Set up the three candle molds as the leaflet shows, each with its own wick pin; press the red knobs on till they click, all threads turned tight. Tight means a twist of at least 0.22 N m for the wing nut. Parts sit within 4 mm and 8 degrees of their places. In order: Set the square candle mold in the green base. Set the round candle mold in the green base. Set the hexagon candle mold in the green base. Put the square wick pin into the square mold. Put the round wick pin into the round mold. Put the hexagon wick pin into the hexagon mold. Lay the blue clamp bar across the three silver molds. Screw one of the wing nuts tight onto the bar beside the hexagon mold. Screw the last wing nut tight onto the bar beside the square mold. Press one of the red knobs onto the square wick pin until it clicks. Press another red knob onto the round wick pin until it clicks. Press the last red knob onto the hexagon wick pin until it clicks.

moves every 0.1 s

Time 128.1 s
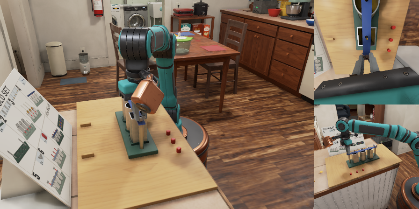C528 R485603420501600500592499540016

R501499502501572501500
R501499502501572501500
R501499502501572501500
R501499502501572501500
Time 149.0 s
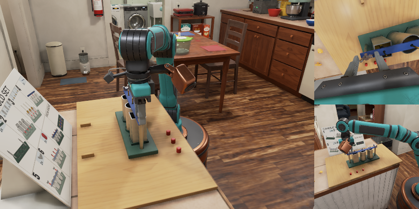C528 R485604420501600500465500594046

R501499501500429500500
R501498501499429500500
R501498501499444500500
R501498501500466500460
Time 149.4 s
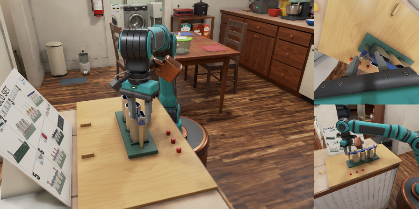C528 R485604420501600500411501546046

R500499501501486500460
R501499501501497500460
R501499501500500500500
hold
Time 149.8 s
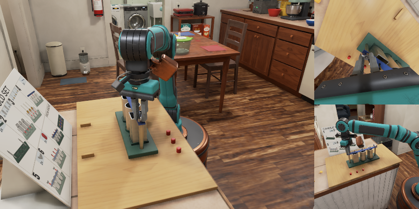C528 R485604420501600501408501540016

R501499501500517501500
R501499501500539501500
R501499501500559501500
R501499501500568500500
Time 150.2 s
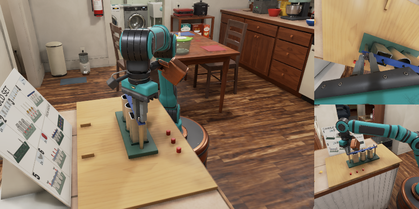C528 R485604420500600501433499575016

R501499501500571500500
R500499501500572500500
R500499502500572500500
R500499502500572500500
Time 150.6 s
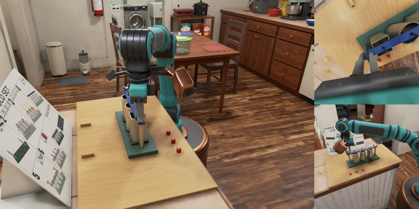C528 R485604420501600501508499600016

R500499502500572501500
R500499502501572501500
R501499502501572501500
R501499502501572501500
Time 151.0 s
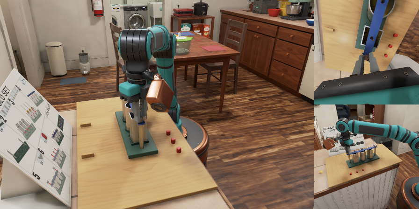C528 R485604420501600501579499562016

R501499502501572501500
R501499502501572501500
R501499502501570501500
R501499502501561501500
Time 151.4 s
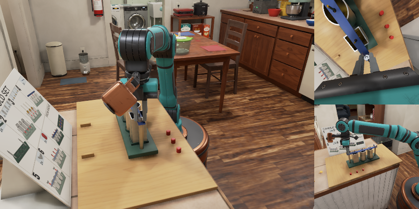C528 R485604420502600500599498486016

R501499502501549501500
R501499502501540501500
R501499502501537501500
R501499502501536501500
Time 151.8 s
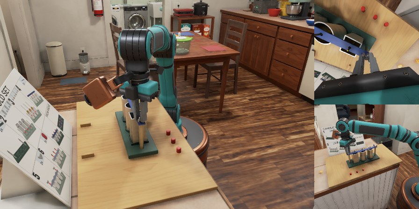C528 R485604420501600500581499442016

R501499502501535501500
R501499502501535501500
R501499502501534500500
R501499502501529500500
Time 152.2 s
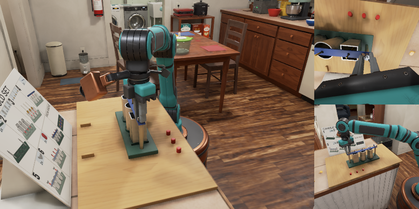C528 R485604420501600500554500416017

R501499501500495500500
hold
hold
hold
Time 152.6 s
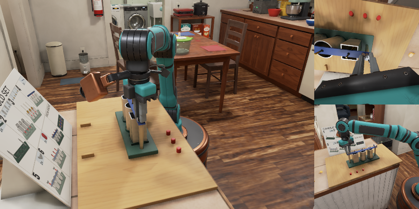C528 R485605420501600501561500420016

hold
R500499501500507500500
R500499501500515500500
R500499501500515500500
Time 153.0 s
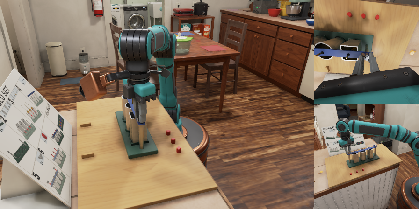C528 R485605420501600501554500416017

hold
hold
hold
hold
R501498501500502500513
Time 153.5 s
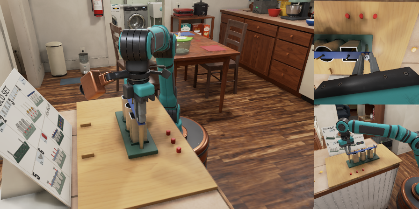C528 R485605420501600501550500413017

hold
hold
hold
hold
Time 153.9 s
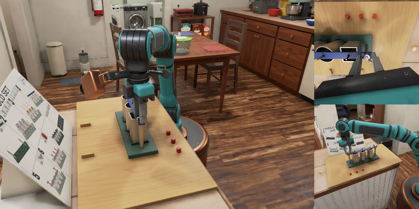C528 R485604420501600501549500413030

R501494501
R501489502499499501500
R503479502499497502500
R506473502497494504500
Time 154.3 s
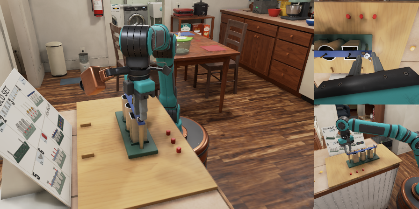C528 R485601420500600500550500413030

R515475503496489506500
R525482504494484509503
R535492506493481510500
R541499507491480511500
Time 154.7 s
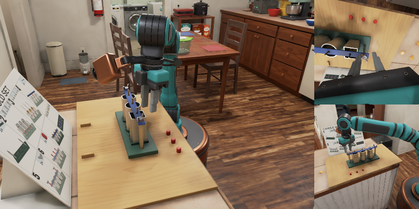C528 R493596421491599493564500423033

R541509506490480510500
R539516506489480510500
R537524505489480509500
R535528504489480508503
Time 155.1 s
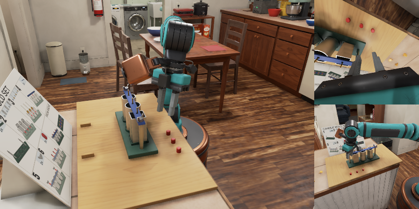C528 R506601423483596479580500440033

R532531503488480507500
R529533503488480507500
R523536502487480506500
R516539500487480505500
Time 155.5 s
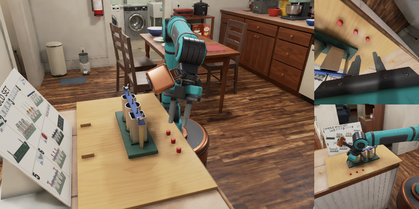C528 R515613423483591462591501460036

R508542499487480504500
R504541498487481503500
R502534499489485502500
R500524499492489501500
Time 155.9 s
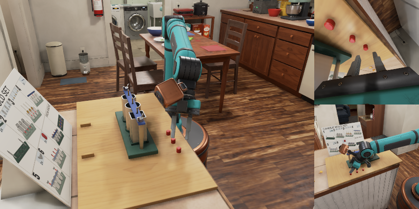C528 R517625423488584448598500479036

R500513500
R499505500498497500500
hold
hold
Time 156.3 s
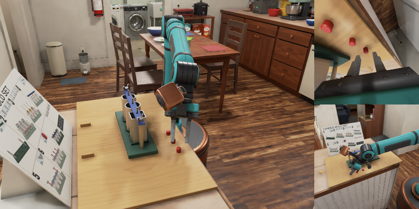C528 R516628422490583445598500483036

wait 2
R500502500
R500506498
R499512496500501500500
R499515495
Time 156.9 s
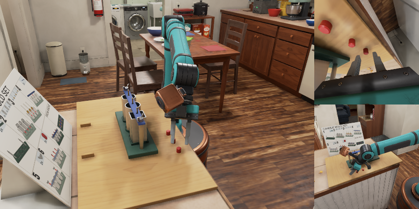C528 R516630422490583445598500482036

R499514496
R499511497
hold
hold
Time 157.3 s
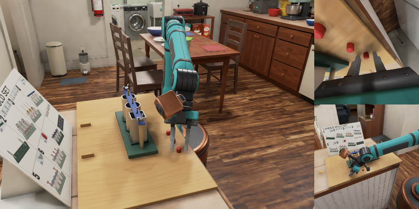C528 R516634420490583445598500482036

hold
R500499501500500500464
hold
hold
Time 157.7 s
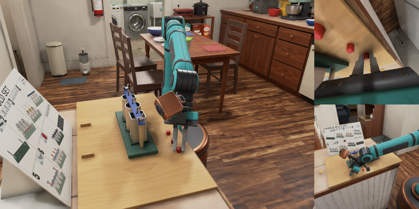C528 R516634420490583445598500482015

hold
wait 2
R500495501
R499490501
R496479502
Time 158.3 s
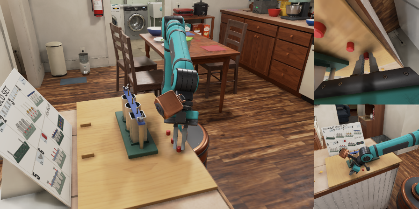C528 R516633420490583445598500482015

R492467504
R484456507
R476449510
R469445512
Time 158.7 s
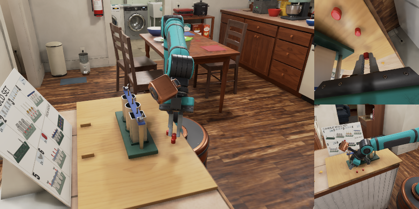C528 R510620422490583445598500482015

R464445513
R462446515
R459450516
R455455517
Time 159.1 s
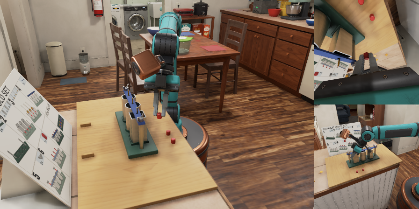C528 R498603426490583445598500482015

R452461518
R455472517
R463485515
R476497511
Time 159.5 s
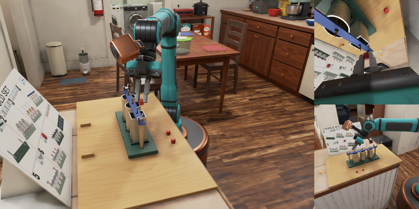C528 R484594431490583445598499482015

R487505506
R495505503
hold
R500500502500501500500
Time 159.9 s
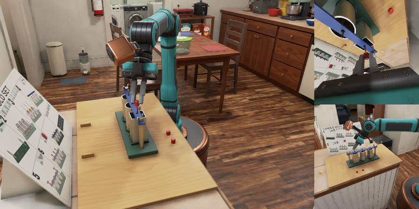C528 R481596432490583445598500482015

hold
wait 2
R500499500
R500501500
R500503500
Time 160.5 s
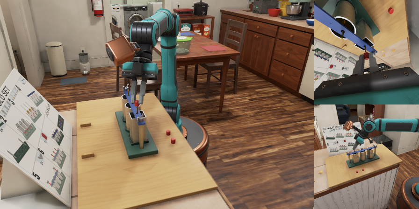C528 R481596432490583445598500481015

R500504501
R500505501
R501506501
R501507501
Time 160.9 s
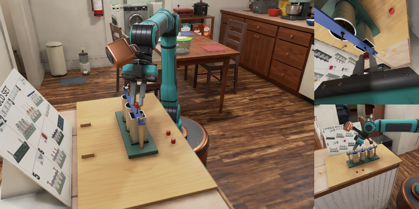C528 R481598432490583445598500481015

R501507501
R500506501
R500506501
R500507501
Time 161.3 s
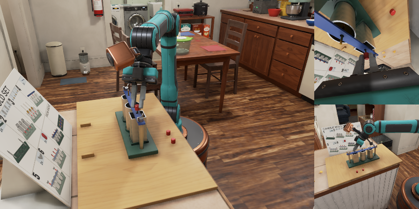C528 R481600432490583445598500481015

R500510501
R500512500
R500512500
R500512500
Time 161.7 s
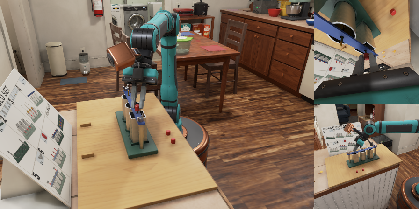C528 R481601432489582444598500481016

hold
hold
hold
R500499501500500500500
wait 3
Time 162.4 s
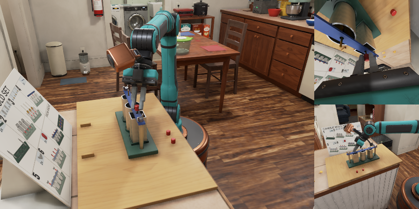C528 R481601432489582444598500481015

hold
R500498501
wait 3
R501498502500500500513
hold
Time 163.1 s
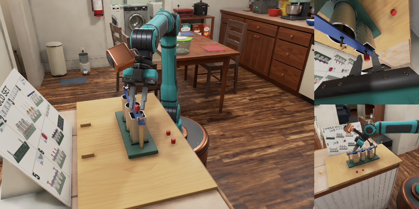C528 R481601432490582444598500481028

hold
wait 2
R501499500501500500500
R501493500501499500500
R501478500
